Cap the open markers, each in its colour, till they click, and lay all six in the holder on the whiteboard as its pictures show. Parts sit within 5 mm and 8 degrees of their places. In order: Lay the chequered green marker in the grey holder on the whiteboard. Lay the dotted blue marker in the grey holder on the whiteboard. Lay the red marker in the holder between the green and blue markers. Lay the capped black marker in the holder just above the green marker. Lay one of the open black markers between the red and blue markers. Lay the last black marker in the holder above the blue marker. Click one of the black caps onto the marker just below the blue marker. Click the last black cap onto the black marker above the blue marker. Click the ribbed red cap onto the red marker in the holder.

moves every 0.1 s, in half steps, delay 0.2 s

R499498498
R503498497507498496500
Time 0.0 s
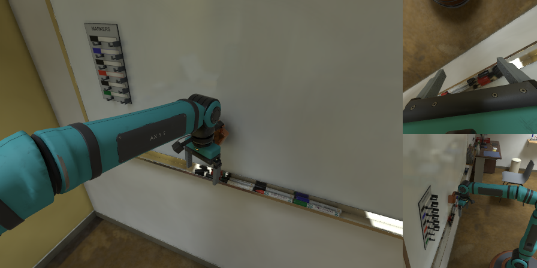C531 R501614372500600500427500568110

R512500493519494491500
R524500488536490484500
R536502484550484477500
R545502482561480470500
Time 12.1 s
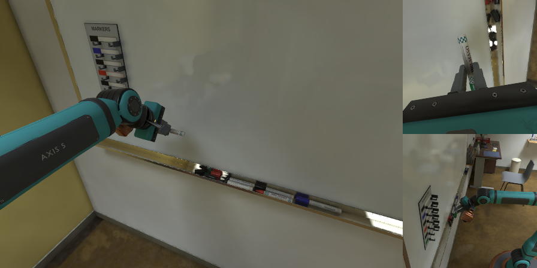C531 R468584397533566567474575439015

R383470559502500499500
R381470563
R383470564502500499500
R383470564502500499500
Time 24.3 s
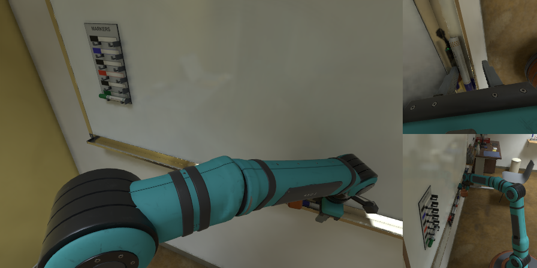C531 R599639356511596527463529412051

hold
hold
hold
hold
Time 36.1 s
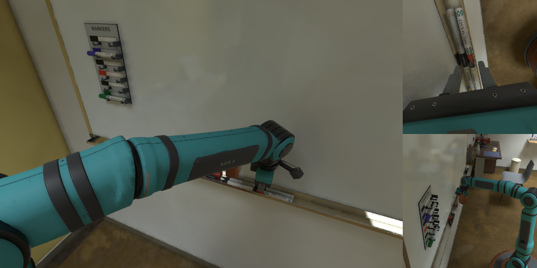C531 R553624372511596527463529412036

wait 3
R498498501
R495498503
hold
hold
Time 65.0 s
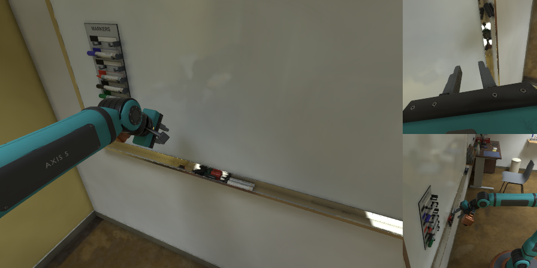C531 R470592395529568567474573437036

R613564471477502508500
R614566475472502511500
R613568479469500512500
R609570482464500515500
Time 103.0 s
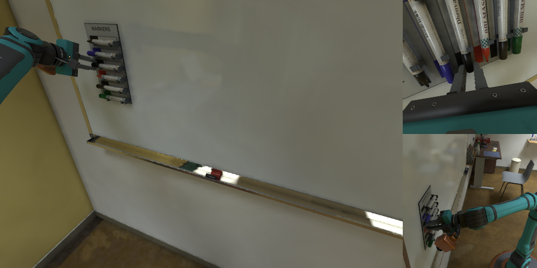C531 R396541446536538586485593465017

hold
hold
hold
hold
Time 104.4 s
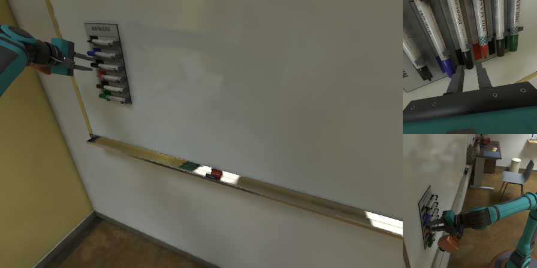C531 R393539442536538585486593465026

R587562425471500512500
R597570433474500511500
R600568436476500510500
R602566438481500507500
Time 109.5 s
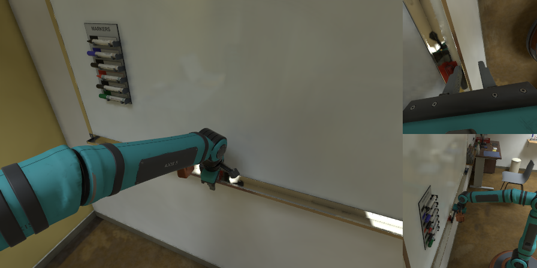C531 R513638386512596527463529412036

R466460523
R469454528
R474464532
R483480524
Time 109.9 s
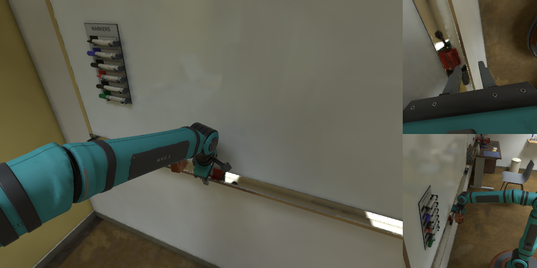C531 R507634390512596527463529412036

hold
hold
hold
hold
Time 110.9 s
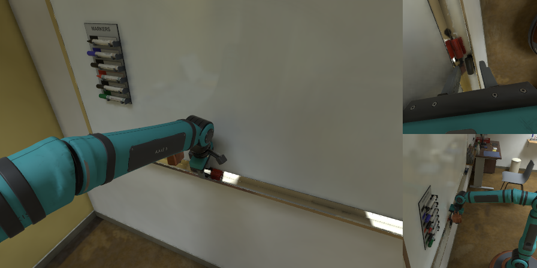C531 R504632395511596527463529412040

R498524499
R499512498
hold
hold
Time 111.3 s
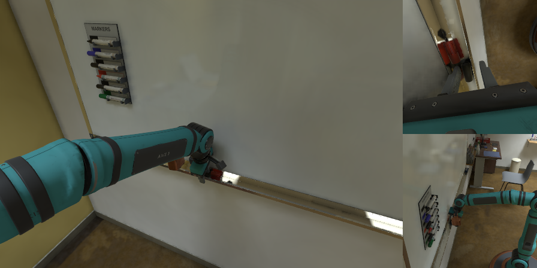C531 R504639396512596527463529412040

R500496500502500501480
hold
hold
hold
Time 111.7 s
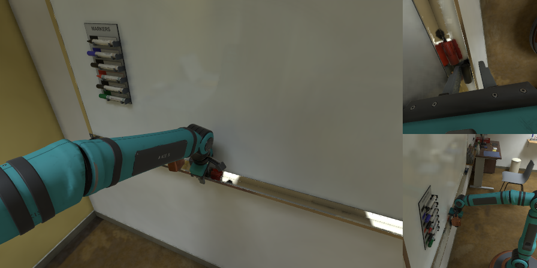C531 R504639396511596527463529412027

hold
hold
R498482493498500499477
R498464493
R496444491
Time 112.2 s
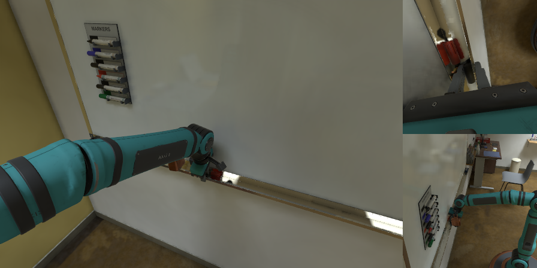C531 R504639396511595528463530412023

R491430489502502501500
R469426487513510500500
R441420483526518497500
R415414477536528498500
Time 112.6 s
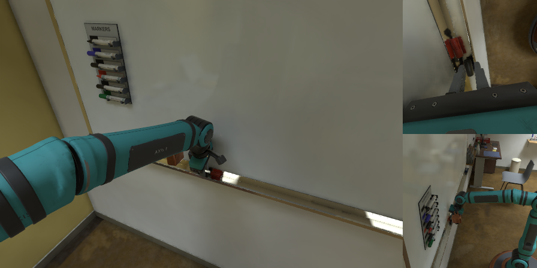C531 R504632395512596527463529412020

R402408478542532500500
R399408483544538505500
R397408489543540510500
R398406493543544517500
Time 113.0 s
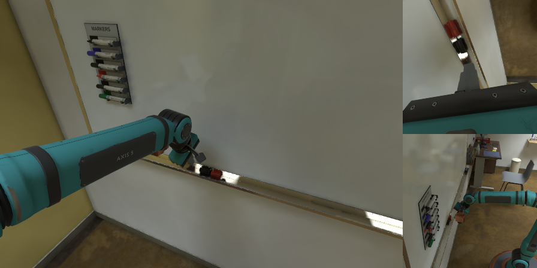C531 R489615392519588544449547428000

R397406497541546523500
R397406503542548529500
R398408507540550535500
R400412512538552542500
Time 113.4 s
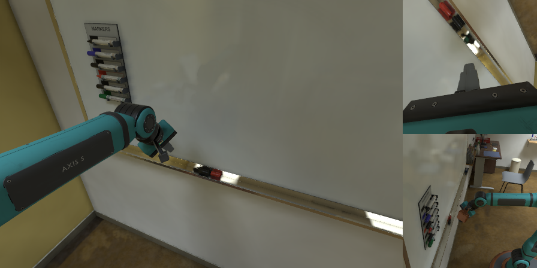C531 R471599391525576559428556459000

R403416517535552546500
R408422521532552549500
R414426525529552550500
R419430526527552552500
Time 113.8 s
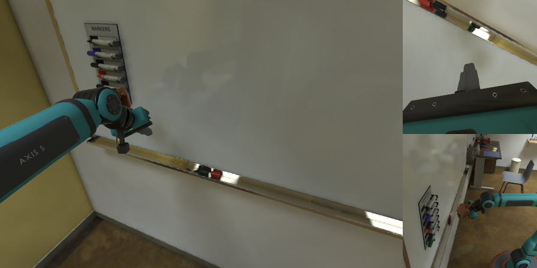C531 R454584394528569567409541496000

R421432529525552551500
R423434529524552553500
R423434529524552553500
R423434529526550553500
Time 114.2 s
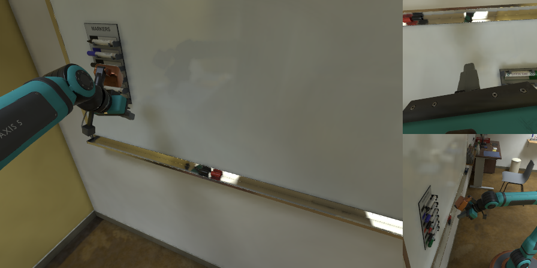C531 R439572399529566569405510531000

R423434529526550553500
R422432531526550553500
R420430537523550555500
R419426543524550553500
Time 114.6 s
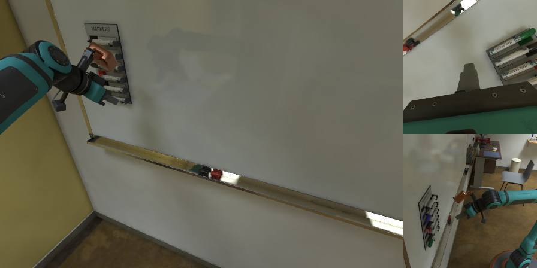C531 R426560405529565570422474557000

R417426549526550553500
R415422556526548553500
R413418562527546552500
R415418569527544550500
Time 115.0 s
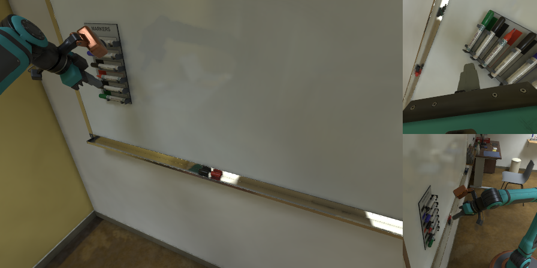C531 R412548413530564571456444570000

R418418574526540545500
R421418579526536541500
R426420580523532536500
R436430577520526531500
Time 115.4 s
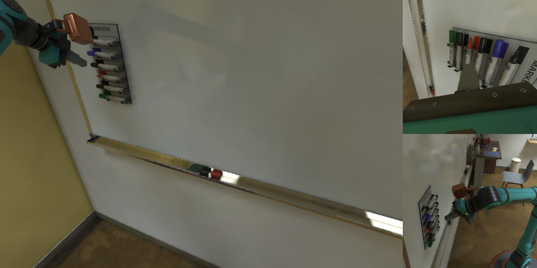C531 R397534426531562573494425566000

R447440568516520523500
R462452551514514517500
R475464536509510511500
R486480519
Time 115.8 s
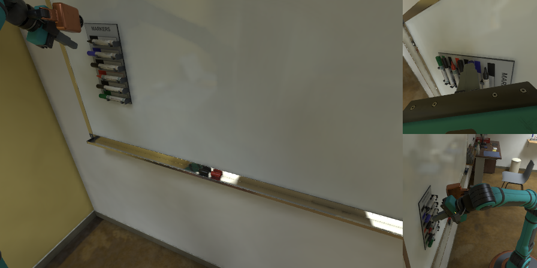C531 R386522439531559574518419556000

hold
hold
R501496496
hold
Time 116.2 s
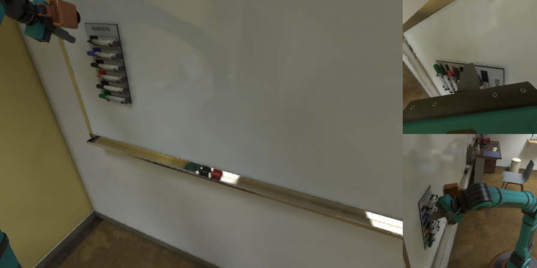C531 R383519443532558575522418553000

R504500495
R515512484
R530530467498500501500
R555550447
R572566434495500503500
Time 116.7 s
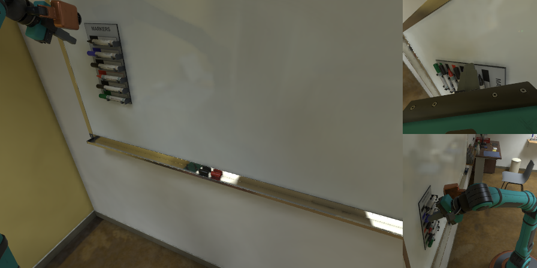C531 R385520442532558575522418553000

R584578429493500502500
R587582430493500502500
R591584433493500502500
R594582436493500502540
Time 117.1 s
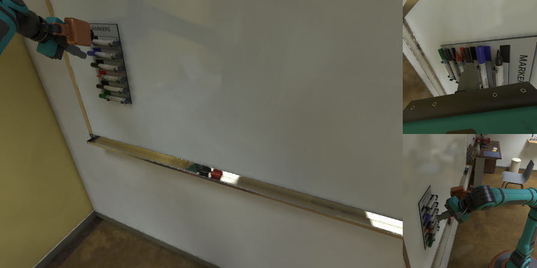C531 R397533432531560574523420556000

R596580436495500503540
R597580441495500503540
R598580443496500501529
R601580446496500501500
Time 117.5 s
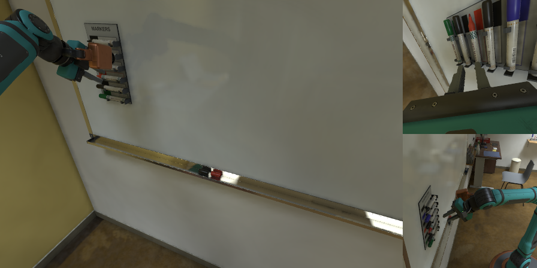C531 R413548421530563572524422558033

R603580449496502501500
R605580449
R604580451496502501500
R603580455496500501500
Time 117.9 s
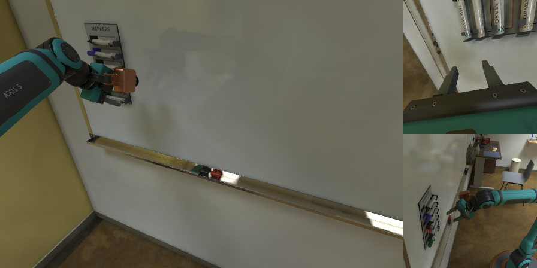C531 R431562412529565570525424560051

R604582458493500502500
R603582461491500504500
R604584464486502504500
R603586468484502506500
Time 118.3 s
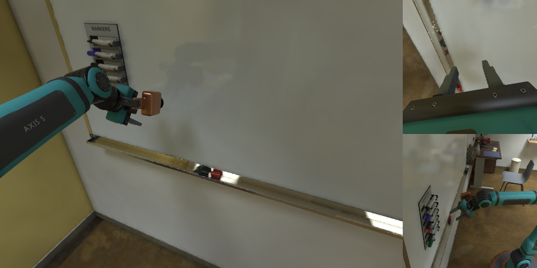C531 R450577404528567569526426562051

R605588470479502506500
R604590472477500508500
R605590477474500509500
R602592480470500510500
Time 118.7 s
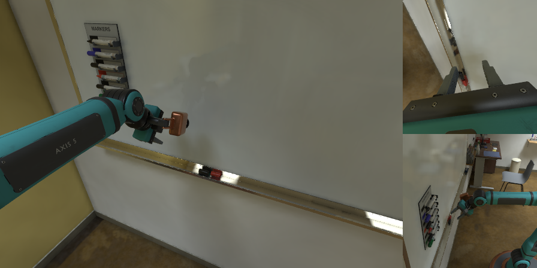C531 R468593398525575562529434569051

R601594484467502511500
R598592487465502513500
R588584490465502513500
R575572493467500513500
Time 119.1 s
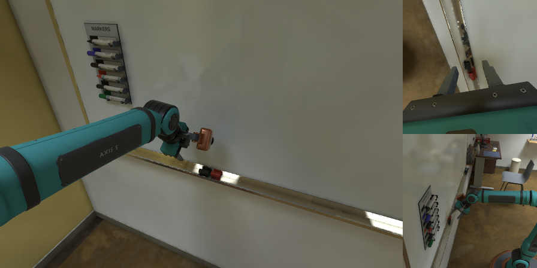C531 R486609395519586547533449579051

R557554496472500509500
R538538497479500506500
R521518498
hold
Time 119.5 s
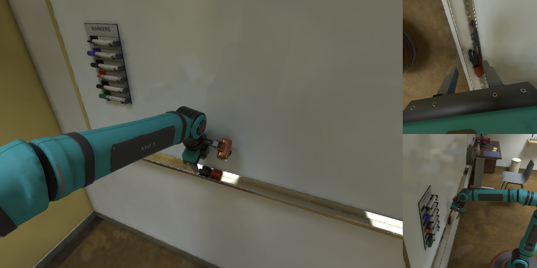C531 R499622394512595530536467587051

hold
hold
hold
R499518502
R498538506
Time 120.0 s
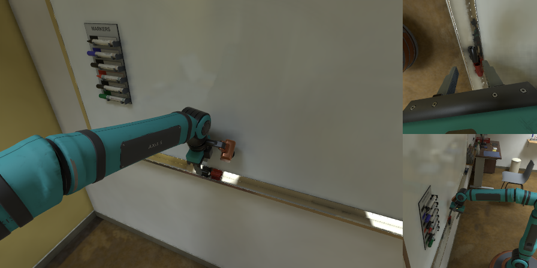C531 R501624394511596527537471588051

R498554508
R498552508
R496544505
R498534499
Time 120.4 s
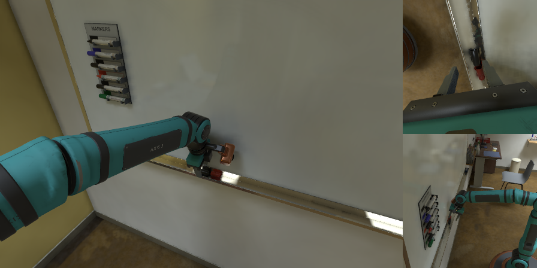C531 R501629395511596527537471588051

R495520488
R490510476
R486504469
R488502469
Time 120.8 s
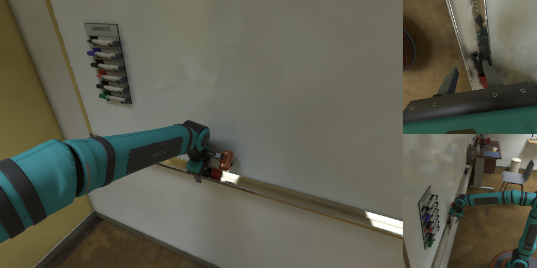C531 R501636395511596527537470588052

R498486487
R509468505
R517460520
R518468524
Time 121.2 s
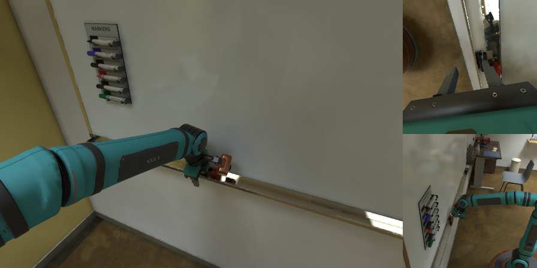C531 R499636391512595528537470588051

R512480516
hold
hold
hold
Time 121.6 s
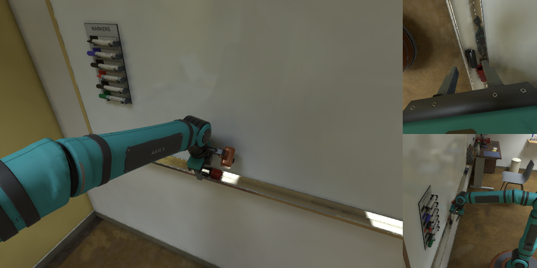C531 R502631395511596527537471588051

hold
R499514502500500500493
R501528504
R502540507
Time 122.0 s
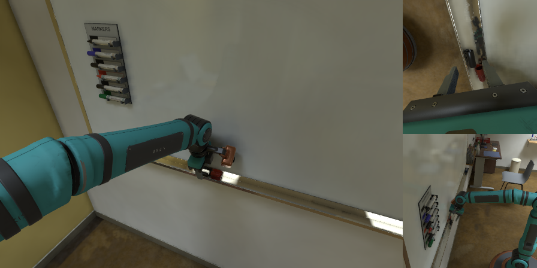C531 R502631395512596527537470588050

R503536505
R499528502
R500518500
R498510499
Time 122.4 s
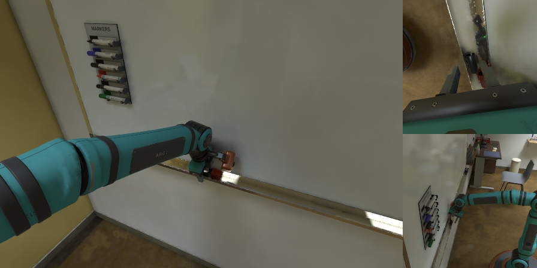C531 R503637396511596527537471588044

hold
hold
R501498498500500500476
hold
